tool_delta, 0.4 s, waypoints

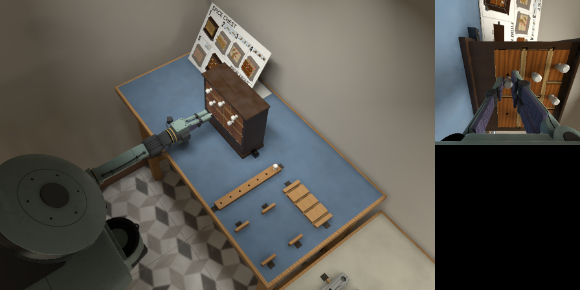R -52 1241 1019, 82 0 58, 0 -100 0, 15. Base. Camera 1339, 0 82 58, 100 0 0

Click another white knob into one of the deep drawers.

R501500516500500500485 B500500500
